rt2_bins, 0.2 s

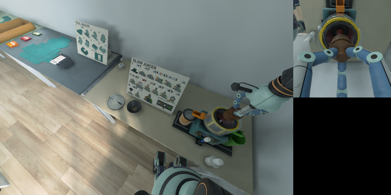R 295 -110 1092, 4 -5 -100, 73 -68 6, 18, tips 0 -17 145, 15 8 146, -14 8 146. Base. Camera 42 226 1462, 52 12 -85, 23 -97 0

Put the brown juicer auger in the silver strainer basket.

0 127 128 120 129 128 128 250 128 128 128 128 128 128 128 128 128 128 128 128
